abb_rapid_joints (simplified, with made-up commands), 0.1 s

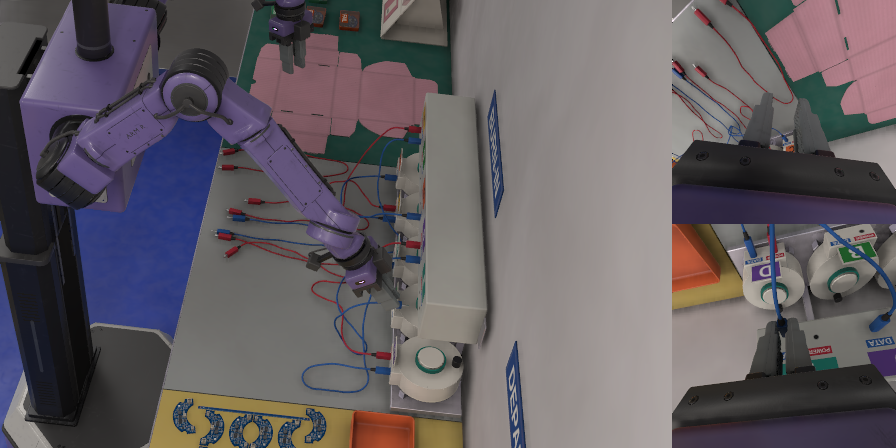R joints 140 -3 -6 100 54 -9 -48, 635 -267 1014, 58 0 -82, 0 100 0, 11. L joints 149 107 42 126 -53 -119 26, 388 400 1031, 13 -11 -98, 64 77 0, 27. Torso joints 799. Base. Camera 500 -1442 2329, 1 72 -70, 99 7 9
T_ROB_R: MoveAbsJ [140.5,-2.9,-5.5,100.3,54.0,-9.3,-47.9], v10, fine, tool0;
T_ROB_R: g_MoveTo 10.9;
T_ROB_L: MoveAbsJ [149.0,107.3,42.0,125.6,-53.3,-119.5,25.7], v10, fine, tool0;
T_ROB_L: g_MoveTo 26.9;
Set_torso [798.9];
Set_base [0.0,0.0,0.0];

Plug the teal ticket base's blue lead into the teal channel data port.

T_ROB_R: MoveAbsJ [138.8,-4.2,-6.4,97.6,54.4,-11.1,-46.1], v150, fine, tool0;
T_ROB_R: g_MoveTo 0.0;
